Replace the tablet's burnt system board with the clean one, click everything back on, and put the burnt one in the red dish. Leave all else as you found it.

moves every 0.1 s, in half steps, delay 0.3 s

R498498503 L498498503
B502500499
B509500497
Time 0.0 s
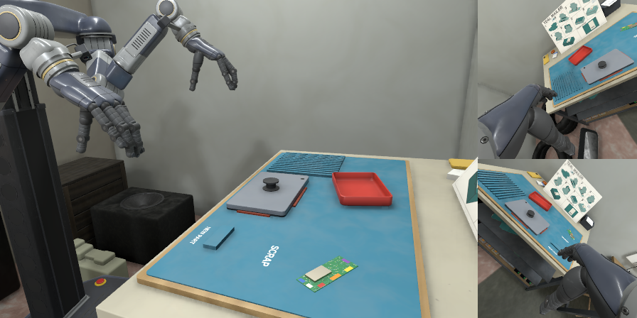C517 R439539395500600500597500475096t515488623i521606624m504606625r487607622l472604602e360543398 L480521490500600500403500525096t515512623i521394624m504394625r487393622l472396602e401522491

B518500494
B527499492
L507504500 B534499489
B541499487
B547499485
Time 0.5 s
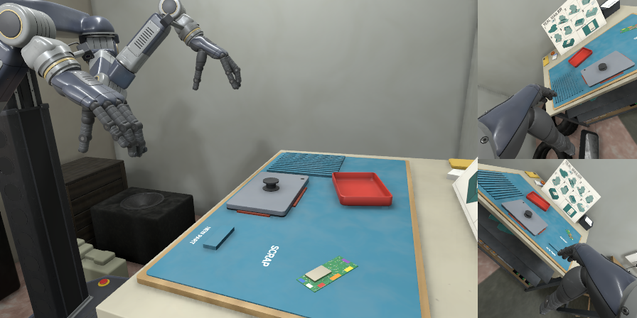C517 R442539393500600500597500474096t515488623i521606624m504606625r487607622l472604602e362543397 L484520487500600500403500526096t515512623i521394624m504394625r487393622l472396602e405522489

B551498484
B553498483
B554498483
B554498483
B553498483
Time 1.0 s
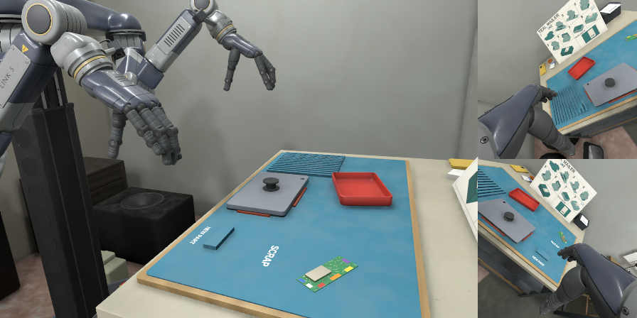C517 R461539381500600500595500469096t515488623i521606624m504606625r487607622l472604602e379543390 L508521472500600500405500531096t515512623i521394624m504394625r487393622l472396602e427522479

B550499484
B546499485
B541499487
B534499489
B526499491
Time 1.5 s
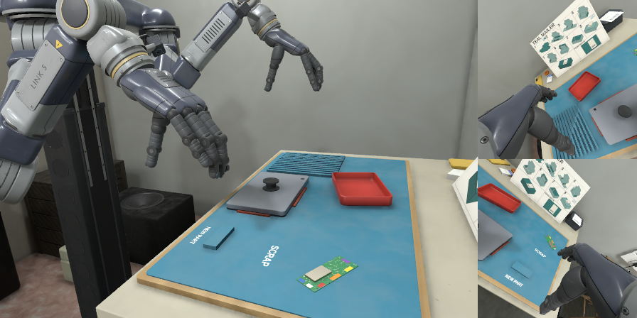C517 R482539363500600500593500462096t515488623i521606624m504606625r487607622l472604602e403543377 L535521451500600500407500538096t515512623i521394624m504394625r487393622l472396602e457522463

B518499494
B510500497
hold
hold
hold
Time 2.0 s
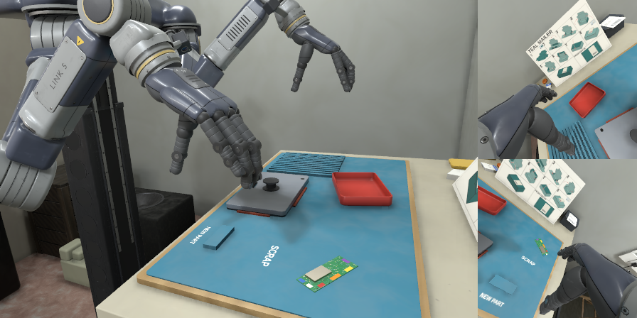C517 R490539355500600500591500459096t515488623i521606624m504606625r487607622l472604602e411543372 L546521442500600500409500541096t515512623i521394624m504394625r487393622l472396602e468522456

hold
hold
hold
hold
hold
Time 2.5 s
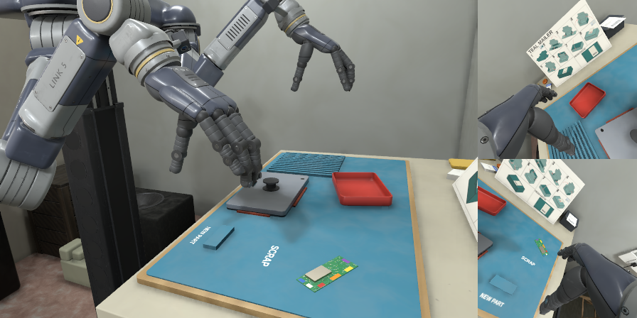C517 R489539356500600500591500459096t515488623i521606624m504606625r487607622l472604602e411543372 L546521442500600500409500541096t515512623i521394624m504394625r487393622l472396602e468522456

R498498503 L498500503
R499510502e500510500 L499510502e502510501
R500526503e501526498 L500526503e503526500
R500538503e503540500 L500540503e500540500
R499542502e502542501 L499542502e500542500
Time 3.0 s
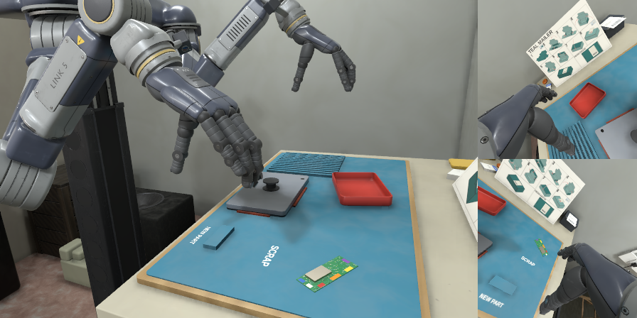C517 R490539356500600500591500459096t515488623i521606624m504606625r487607622l472604602e412543372 L546521442500600500409500541096t515512623i521394624m504394625r487393622l472396602e468523456

R499538502e501540498 L498538503e500540500
R498524503e502528497 L498524503e503528500
L498508503
hold
hold
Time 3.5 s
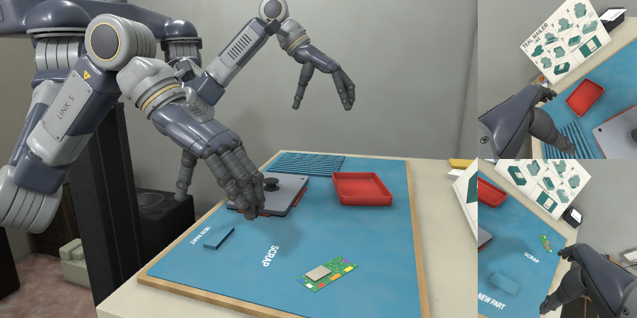C517 R490550355500600500591500459096t515488623i521606624m504606625r487607622l472604602e411553372 L546532442500600500409500541096t515512623i521394624m504394625r487393622l472396602e468533456

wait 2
Lt501500500i500499500
Lt524485503i501491496m500495499r500499500
Lt552455494i503480490m500483497r499490497l499497498
Lt557426475i505465476m500470490r497479491l496495496
Lt528412457i505469475m500463481r496475486l491488490
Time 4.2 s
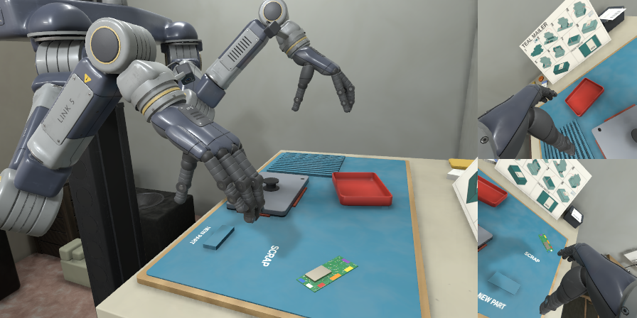C517 R490551356500600500591500459096t515488623i521606624m504606625r487607622l472604602e412554372 L546532442500600500409500541096t515512623i521394624m504394625r487393622l472396602e468534456

Lt493427458i503483484m500472482r496475482l489482483
Li501495494m500486489r498485487
Lt485484492i500501501r499495496l497496495
Lt493500502i495515514m500513509r500504504l499498498
Lt494514510i490545528m500558521r501533518l501513510
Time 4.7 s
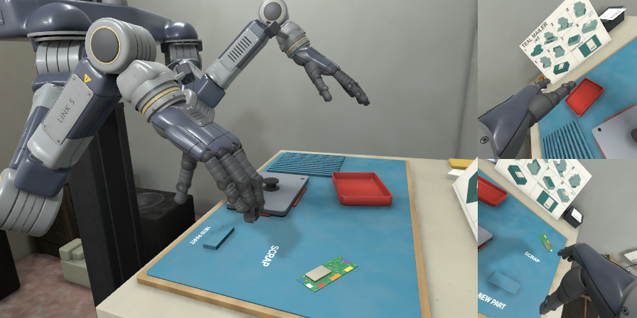C517 R490551356500600500591500459096t515488623i521606624m504606625r487607622l472604602e412554372 L546532442500600500409500541045t576415585i527358599m504352608r484365607l464386595e468534456

Lt485528512i492576526m501596495r505580508l507549514
Lt472539506i496575511m502587460r507592468l515576490
Lt467540494r506562450l514564460
Lt471541492i500519497m501511475r503520458l514527458
Lt473541491i500508498l505503477
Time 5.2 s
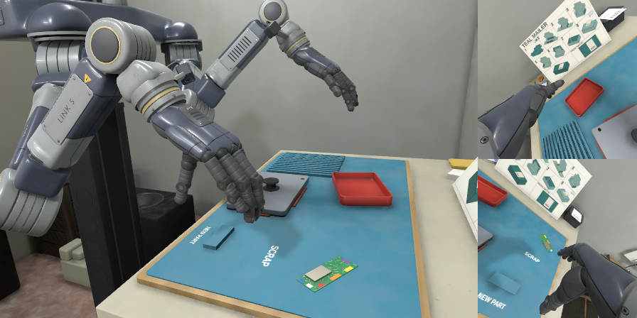C517 R490551356500600500591500459096t515488623i521606624m504606625r487607622l472604602e412554372 L546532442500600500409500541000t557413588i517401626m504410624r485399621l463398603e468534456

Lt472542490i499506499m500501498r500499494l501500494
Lt473542490m500501498l500499497
Ri499500500m500490500r500497501 Lt474543489i498506498m500501498
Ri497500500m500466493r500476499l501488505 Lt487544484i498504499m500501498r500500499
Ri495500500m501445471r501442481l505457504 Lt489533495i497501499m500500498
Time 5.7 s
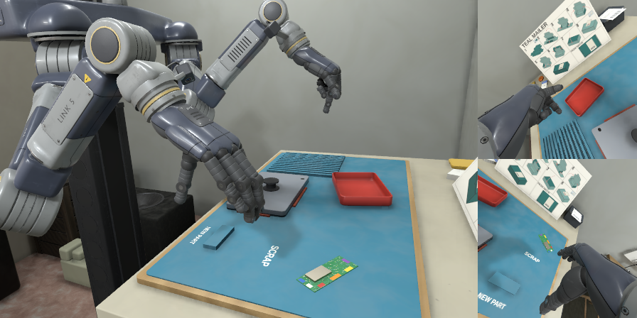C517 R490551356500600500591500459096t515488623i521606624m504606625r487607622l472604602e412554372 L546532442500600500409500541000t552413591i515440627m506456579r490460568l479461561e468534456

Ri495500500m502452457r502441455l507438480 Lt495510500i497501499
Rm501474462r503463450l505451456 Lt497504499i497501499
Rl503479459 Lt498502499i497502499m500499499
Rm501497492r501499489l501498478 Lt498501499
Rm501500495l500501492 Lt498500500
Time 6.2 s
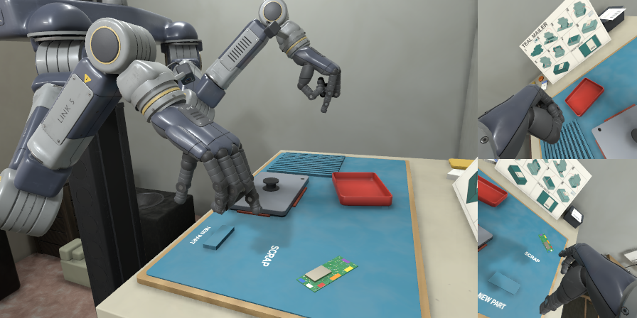C517 R490551356500600500591500459075t515488623i517605624m505551598r488550602l476559604e412554372 L546532442500600500409500541000t525454581i516446626m506457576r490460566l478461560e468534456

Rr500500498 Li498504499
Rr500501496l500501497 L500498503t499500500i498503499
L503496507500498497500t499500500
L507492510499496494500i499502499
L514486515499494492500e515508506
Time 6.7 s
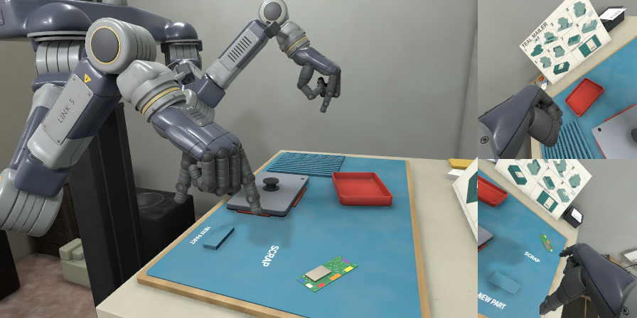C517 R490551356500600500591500459072t515488623i515605624m506544575r490539570l479539561e412554372 L546532442500600500409500541000t522456580i516448626m506456574r490460566l478461560e468534456

L519480521498492489500e525510510
L526474526498490486500i499501500e523512512
L528468530496488482500e527514514
L530464534496486478500e530520519
L530460537496486475500i500501500e534522525
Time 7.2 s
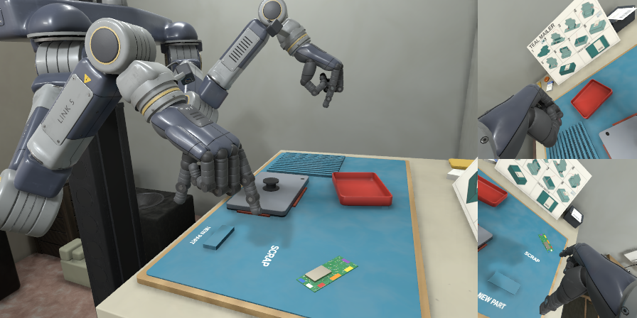C517 R490551356500600500591500459072t515488623i515605624m507544575r490540566l479539559e412554372 L549530445506600500407506536000t521456580i517451625m506456575r490460566l478461560e471536457

L532456538495486472500e536526529
L530452541497486470500e539526531
L525448540496486468500e540526536
L520446537496488468500e541528542
L514448535497490466500e541530549
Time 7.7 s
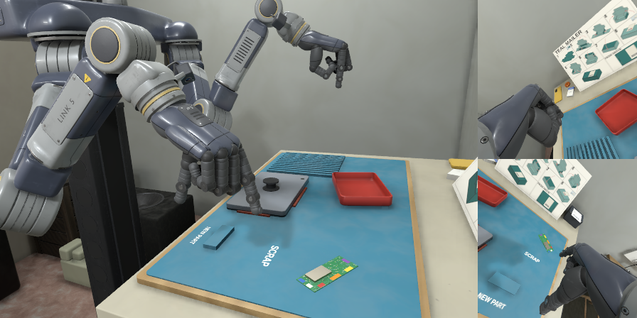C517 R490551356500600500591500459072t515488623i515605624m507544575r490540566l479539559e412554372 L559519453528596498407527524000t521456580i517452625m506456575r490460566l478461560e480541463

L508450530497494463500e539532555
L501452523497496463500e537532559
L494456515497498466500e536530560
L487460508499502467500e532528562
L482466502502506467500e528526564
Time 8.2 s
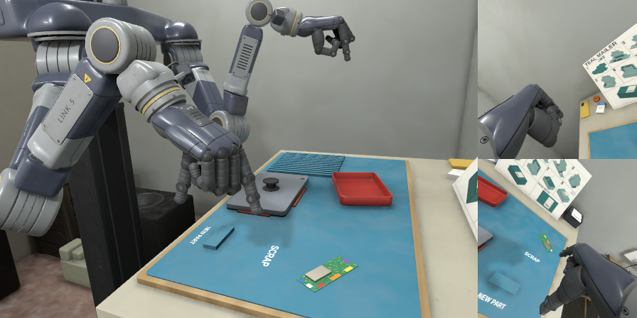C517 R490551356500600500591500459072t515488623i515605624m507544575r490540566l479539559e412554372 L566504463557582500419557513000t521456580i517452625m506456575r490460566l478461560e491549475

L477472494502510470500e526522566
L474476488503510472500e525516565
L470480483506512475500e523510564
L466488478508514476500e523508564
L465496473509514477500e520506564
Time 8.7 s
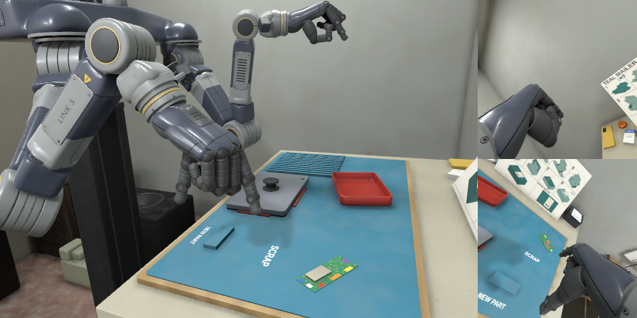C517 R490551356500600500591500459072t515488623i515605624m507544575r490540566l479539559e412554372 L563493463580560498441579516000t521456580i517452625m506456575r490460566l478461560e500556492

L467506471510516480500e519502563
L464516471512518484500e516500563
L462528470512518487500e512500563
L462538470513518489500e509498563
L463548473514520495500e504498562
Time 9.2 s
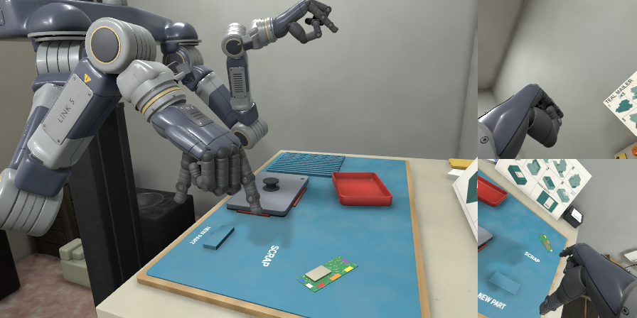C517 R490551356500600500591500459072t515488623i515605624m507544575r490540566l479539559e412554372 L554490456591541490463589528000t521456580i517452625m506456575r490460566l478461560e506558510

L460556476514522498500e500498562
L461564479513522502500e497498562
L460570484514520505500e495496558
L458574487513520509500e492496556
L457576491512520511500e489496553
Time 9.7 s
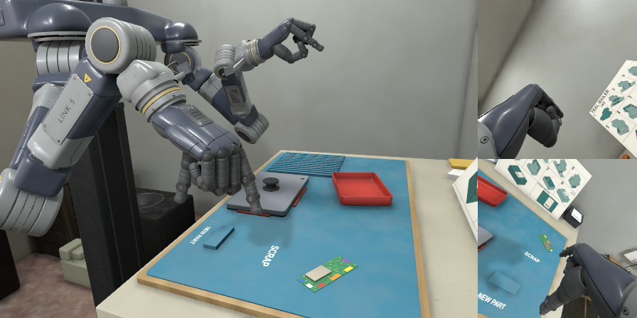C517 R490551356500600500591500459072t515488623i515605624m507544575r490540566l479539559e412554372 L544501447591535478478587545000t521456580i517452625m506456575r490460566l478461560e508558527

L456576496511518513500e487496552
L454574499510518517500e486496547
L453572503509518519500e484496543
L451568507509516519500e482496542
L451562507506516519500e481494536
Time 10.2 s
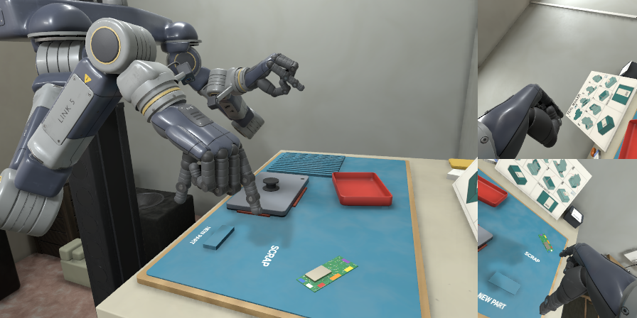C517 R490551356500600500591500459072t515488623i515605624m507544575r490540566l479539559e412554372 L532523443583545467481579558000t521456580i517452625m506456575r490460566l478461560e505557543

L451554507505516521500
L450546508503516520500
L450538508502518518500
L448528507499520519500e479492536
L451518507496520516500e475494534
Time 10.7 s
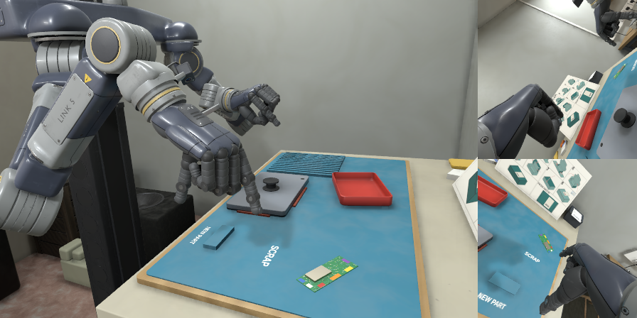C517 R490551356500600500591500459072t515488623i515605624m507544575r490540566l479539559e412554372 L518542444567561458477571566000t521456580i517452625m506456575r490460566l478461560e499556554

L455510504494518515500e481492530
L460504504495516514500e484490525
L465500504495514511500e486490522
L472498505494512508500e489492519
L478498504495510506500e491494516
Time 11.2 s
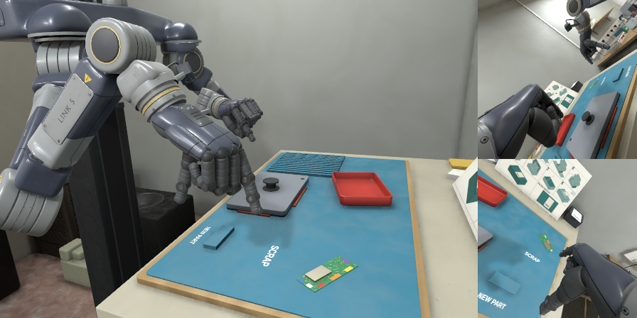C517 R490551356500600500591500459072t515488623i515605624m507544575r490540566l479539559e412554372 L504549444548569446478569569000t521456580i517452625m506456575r490460566l478461560e493555563

L483498503496506505500
L490498503498504503500
L493498503
hold
L499500502
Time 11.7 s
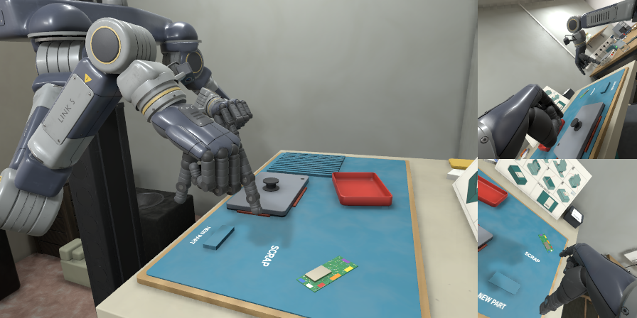C517 R490551356500600500591500459072t515488623i515605624m507544575r490540566l479539559e412554372 L496549445537570438479571568000t521456580i517452625m506456575r490460566l478461560e490553569

hold
hold
hold
hold
L498498503
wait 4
R507502525t500505502i500489502 L485514484
R517506552t500512501i500483498 L473532468
R527510576498500499500i500485496 L474552464
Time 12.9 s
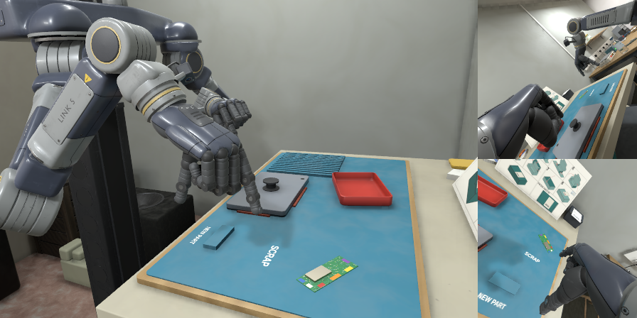C517 R490551356500600500591500459072t515488623i515605624m507544575r490540566l479539559e412554372 L496549445536570438480571568000t521456580i517452625m506456575r490460566l478461560e490552569

R530512591t500511499i500488488 L482564467
R532512599t500510494i501488485e536508511 L494560478
R533512601500500497500t500512487i501493490e539504511 L501548491
R535512599t501511484i501497494 L503528500
R533512598t500507491i499501499 L502508501
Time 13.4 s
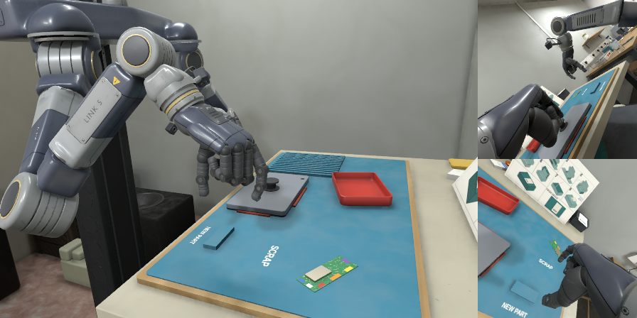C517 R495553371500600500591499459049t515501624i515585619m507544575r490540566l479539559e417557374 L491560437536570438480571568000t521456580i517452625m506456575r490460566l478461560e484561562

R533512598t500508501i501491497m500500498r500500499l500500499
R533512598500500497500t499499500i500499499m499500500r499500500l500499500
R533512598t500505496i501496498m500500499r500500499e562492520
R533514595t501514492i501490497m500500497r500500497l500500498e565488522
R527516582t500498500i500501501m500500501r500500501l501500500e556492525
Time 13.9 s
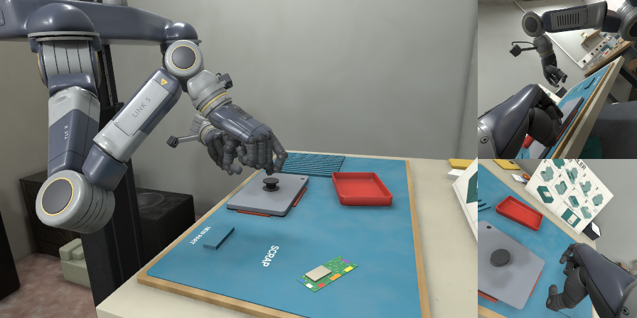C517 R506557401502600499591498459026t516518611i517573607m507544574r490540566l479539559e434558380 L492566436536570438480571568000t521456580i517452625m506456575r490460566l478461560e482562562

R521520567t500495500i499506502r500500501l500500501
R512530541m500500502
R504538518500498497500
R499524504
R497506500500500500500
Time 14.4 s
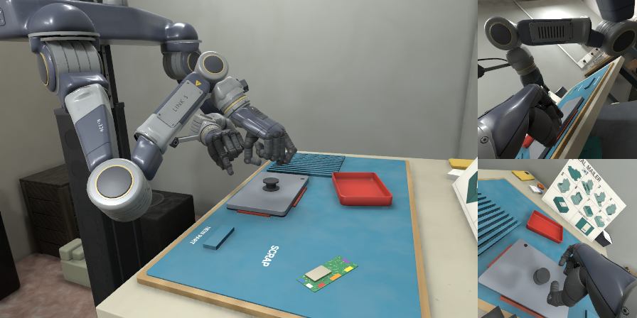C517 R514561422502600499591497459024t516520608i517573607m506544574r490540566l479539559e447556385 L492566436536570438480571568000t521456580i517452625m506456575r490460566l478461560e482562562

hold
hold
hold
hold
hold
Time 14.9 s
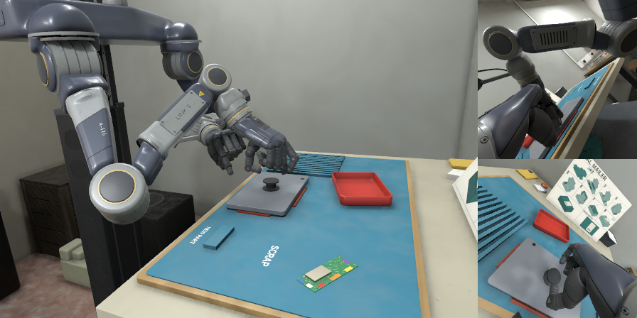C517 R515567424503600498591497460028t516517607i516577608m506544574r490540566l478539560e445559387 L492566436536570438480571568000t521456580i517452625m506456575r490460566l478461560e482562562

R496498499
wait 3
R501512496 L504508498
R503524492 L509518494
R501530496 L510520493
R500530500 L512520494
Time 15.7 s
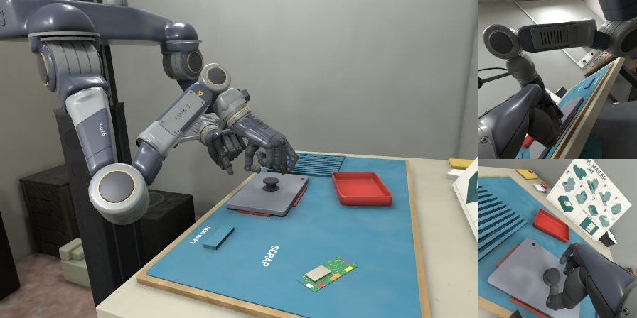C517 R514567424503600498591497460028t516517607i516577608m506544574r490540566l478539560e444559387 L492566436536570438480571568000t521456580i517452625m506456575r490460566l478461560e482562562

R499526502 L512518494
R497520500 L510516493
R497512500e492502497 L505510496
hold
hold
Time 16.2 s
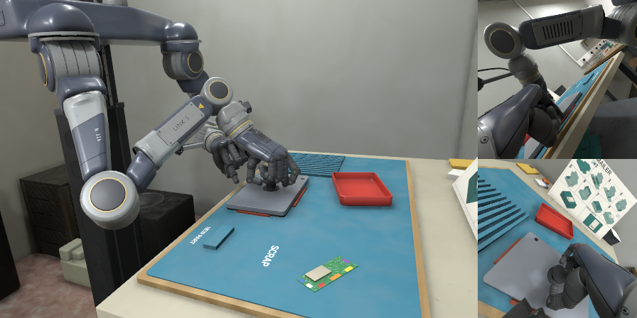C517 R515574423503600498591497460028t516517607i516577608m506544574r490540566l478539560e439563388 L495572434536570438480571568000t521456580i517452625m506456575r490460566l478461560e480563561

Rm500499502
hold
Rm500499503
L498498499
Rm500500503 L497498498
Rm500500503
hold
Rm500500504
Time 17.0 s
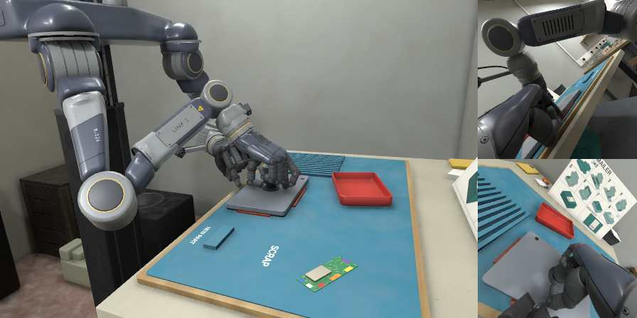C517 R515575423504600498591496460028t516517607i516577608m506543573r490540566l478539560e439562388 L496573434536570438480571568000t521456580i517452625m506456575r490460566l478461560e480564561

hold
R497506500t501506500i501495500m500500502 L501498498
R497504500m500500501
R497502500i501495500 L504500498
R497500500t500499499i500495500 L504502498
Ri500495500 L502502497
Ri500495500 L501500498
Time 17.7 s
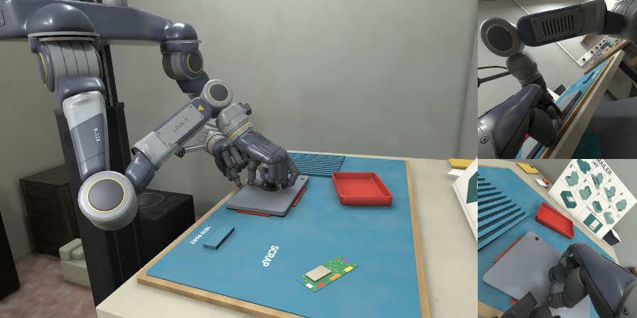C517 R515575423503600498591496460023t516520607i517573608m506543574r490540566l478539560e439562388 L496573433536570438480571568000t521456580i517452625m506456575r490460566l478461560e480564560

R497500500i501495500 L503500500
Ri501495500 L504502498
Ri501495500 L504502498
Ri500495500 L503502500
Ri500495500 L506502499
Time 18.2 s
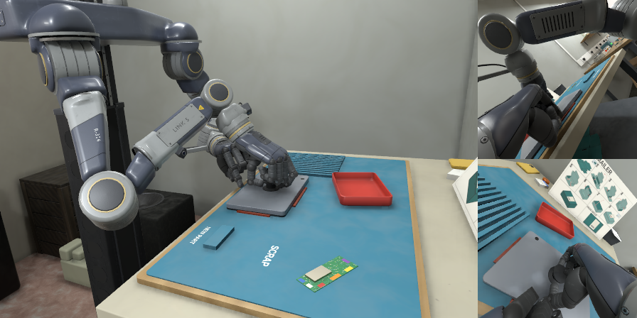C517 R515575423503600498591496460021t516519606i517566608m506543574r490540566l478539560e439562388 L498573432536570438480571568000t521456580i517452625m506456575r490460566l478461560e480564560

Ri501495500 L510504497
Rt500507499i501493496m500501499r500500499l501500499 L514506495i500499500
Rt501518495i503485489m500500497r500500497l501501498 L516508495
R497500500502500504500t503527490i506477481l501500497 L515508496
R499496502505500511500t503525489i505475480m500500497r500500497l501500497 L513508499
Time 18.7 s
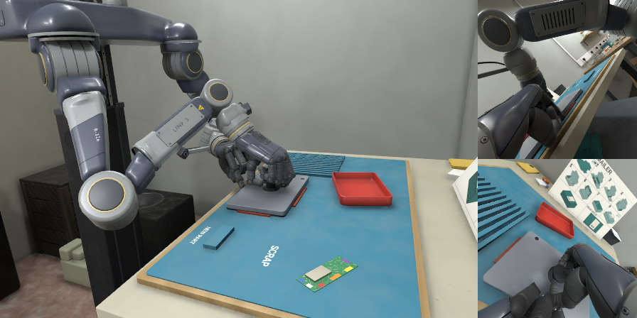C517 R515574423503600498591497460018t516519606i518560609m507543574r490540566l478539560e439562388 L499574432536570438480571568000t521456580i518455623m506456575r490460566l478461560e481564559

R499492504506500512500t503526487i505471478m500500497r500500497l501500498 L512512501i498493503
R498492503504500508500t504527485m500500497r500500497l501500498 L513518499i498492504
R499492502504500505500m500500497r500500497l500500498 L513524499i498491504
R499494502504500505500t505526483m500500497r500500497l500500498 L516528499i498490504
R500494500504500508500 L517530497i498490503
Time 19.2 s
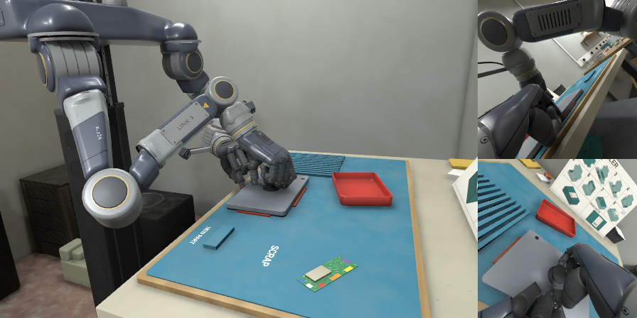C517 R515575423497600501591503459009t516528607i519560608m507543570r490540562l479539556e441561388 L499574431535569437480571567000t521456580i519459621m506456575r490460566l478461560e481565559

R502492501505500511500i507469476m500500497r500501498l500501498 Li498489503
R503490500505500514500 Li498489503
R503488500507500515500 Li498487504
R501490498507500517500t504525481m500501498r499501499l500501499 Li498489503
R503496500507500517500
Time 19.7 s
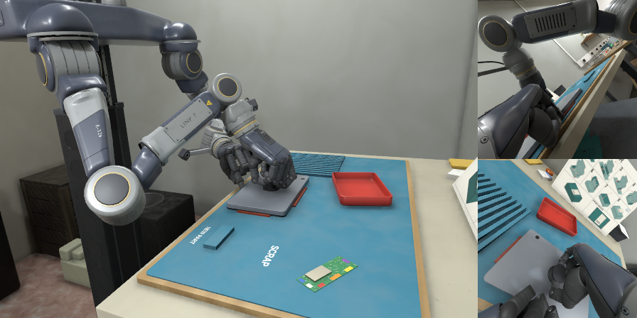C517 R515574423493600503591508459008t516529609i518561609m507543566r491540558l479539553e443560388 L499574432535569436481572567000t521457580i518456623m506456575r490460566l478461560e480565560

R500498500507500515500
R500498500507500515500t504523483m500501500r500501499l500501499 Li498488503
R500500500505500514500
Li498489503
Li498489504
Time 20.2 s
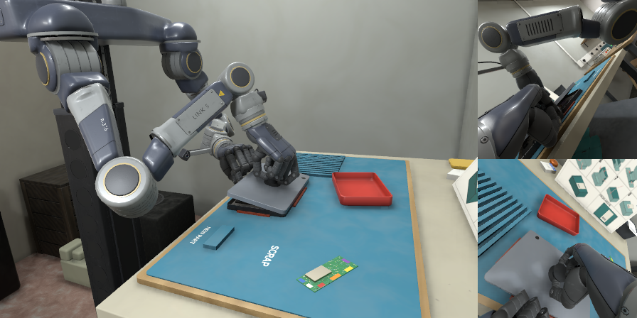C517 R515571423482598508590520460008t516531607i518562608m507544563r490542557l478541551e449556387 L499574432535569436481572567000t521456580i518454623m506456575r490460566l478461560e479565559

Li498492503
Li499494503
R497502500498500499500t503519486i506471481r500501499 L516524495i499495502
R496500502496500492500t503515489i505474485m500500499 L512522497i499496502
R496496502495500486500t502510491i504477488 L508518499i499497501
R494492501495500484500t502508493i504480490 L503512500i500498501
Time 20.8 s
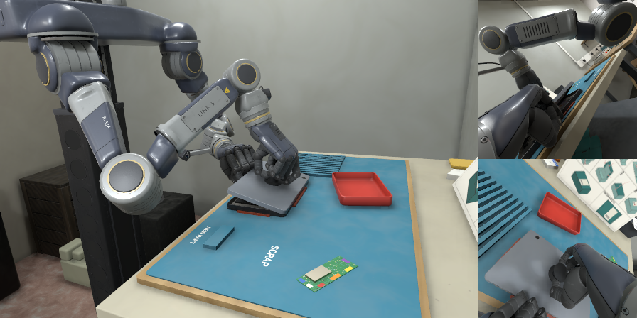C517 R515571423477597510589525461008t516531607i518563608m507545563r490542556l478542551e451555387 L499574432535569436481572567000t521456580i518454623m506456575r490460566l478461560e479565559

R494488501493500483500t501506493i503481490 L496506502i500500501
R497484498491500481500t501505494i503482491e484502491 L489500505i500502500
R495484486491502481500i503484492m500500501 L485490511
R488486472493502483500t499505495 L482482519i501504498
R477492454494500488500t499504495i500485492 L488476526i500501500
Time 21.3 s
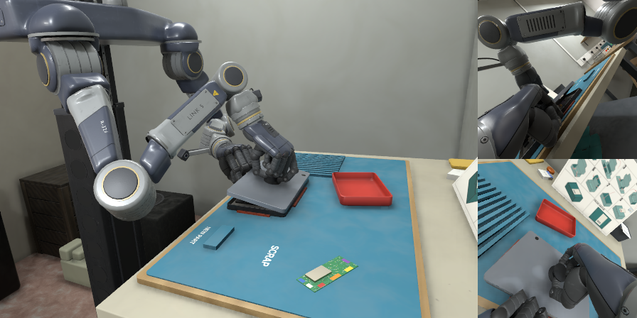C517 R515569423490599505591511460008t516530607i518562609m507545562r490543555l478542551e447558387 L498575432536569438480571567000t521456580i517451624m506456575r490460566l478461560e479565560

R466500431 L500474534499498502500i500498501
R459504416i503486493e417518485 L516472543500496503500i500499501
R455504408e413516487 L527470554499496504500i500499500
R453504407e415516495 L532470555498496503500
R453506407e419512503 L528474550498496503500
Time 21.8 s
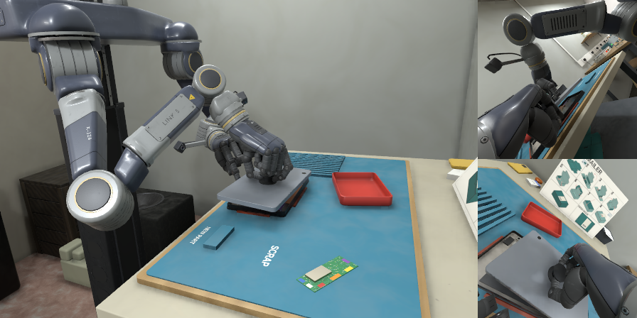C517 R511567412503600498591497459009t518529607i518560609m507545563r490543555l478542551e435561384 L496570438536570438479571567000t521456580i517453624m506456575r490460566l478461560e480560566

R453504404t498504496e427508506 L518482533499496502500
R453504404i501487493e434506509 L507492515
R459508414e447508511
R466514431e458506514
R477522454e470510518
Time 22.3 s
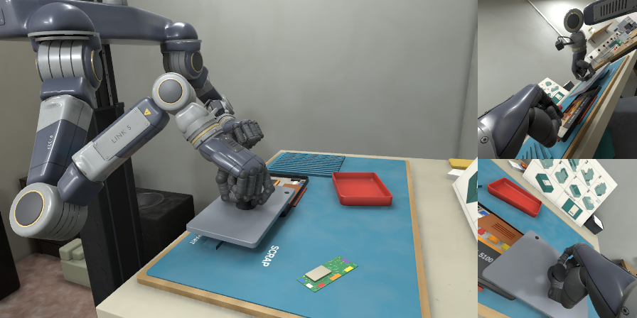C517 R499569386503600499591497459009t517529607i519560610m507545563r490543555l478542551e412564383 L504563451536570439474571566000t521456580i518453624m506456575r490460566l478461560e479549578

R488530479e480514525
R495526496e489512522
R499512502e495506511
hold
R499500502500500500500
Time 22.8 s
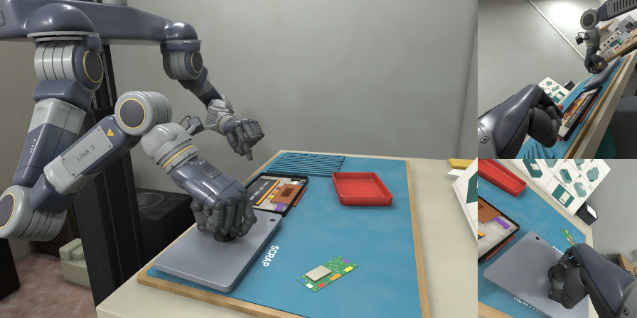C517 R491574370503600499591497459009t517528607i518560609m507545563r490543555l478542551e402567388 L504562451537570439474571566000t521456580i518453624m506456575r490460566l478461560e479549579

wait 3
L499500502
hold
hold
Rt499504498i502490495 L500500500
Rt500501499i501496499
Rt500499500i500501500
Rt500497500i499502500
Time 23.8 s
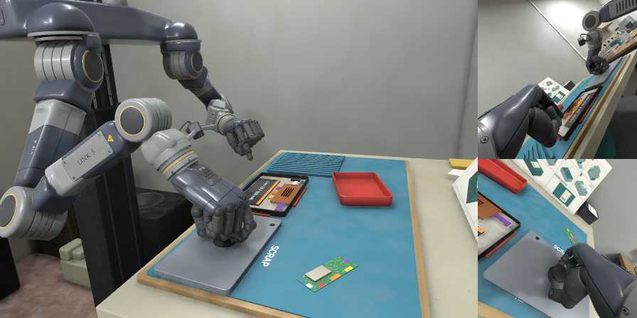C517 R491575370503600498591496459009t517528607i518560609m507545563r490543555l478542551e401568390 L504563452537570439474571566000t521456580i518453624m506456575r490460566l478461560e479549579

Rt500496500i499504500
Rt499495500i499504500
Rt499488501i498516499m500499505r500498504l500498504
Rt497485502i498519497m500499506l500499503
Rt498485502i499513498m500500506r500498507l501498505
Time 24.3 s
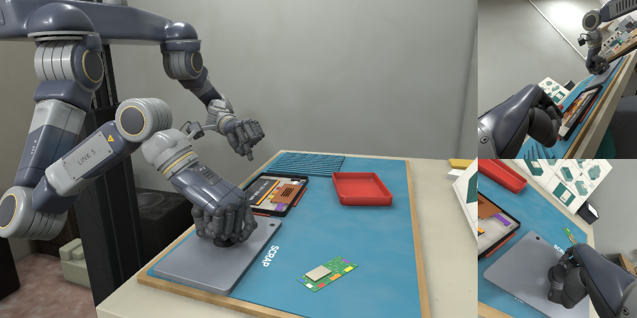C517 R491575370503600498591497459014t516525607i518563609m507545563r490543555l478542551e401567390 L504563451537570439474571566000t521456580i518453624m506456575r490460566l478461560e479549579

R497502500t499489502i500503500m500500506r500499504
Ri500498501m500499505l500500502
Rt501495501r500500502l500500502
Rt502497501i500498500m500500502r500500502
Rt502498502r500500502
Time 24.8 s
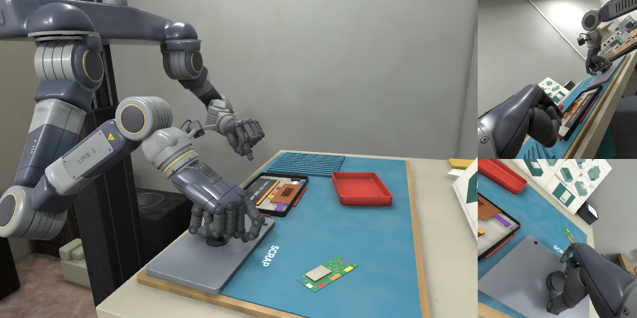C517 R491575370503600498591497459037t513511609i516580607m507544570r490540562l479539556e401567389 L504563452537570439474571566000t521456580i518453624m506456575r490460566l478461560e479549579

R497504500t502499502r500500502l500500502
R497494500t502500502
R497486500t502500502
R500486500t501501501l501500501
R499492502t501502500
Rt500502500
